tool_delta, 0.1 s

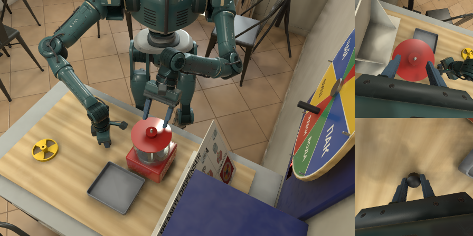R -235 1011 566, 0 100 0, 21 0 -98, 31. L -26 741 501, -23 83 -51, -91 0 41, 62. Base. Camera 1037, 5 82 57, 100 -6 0

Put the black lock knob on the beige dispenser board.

R500500500500500500514 L494504528500500500500 B500500500
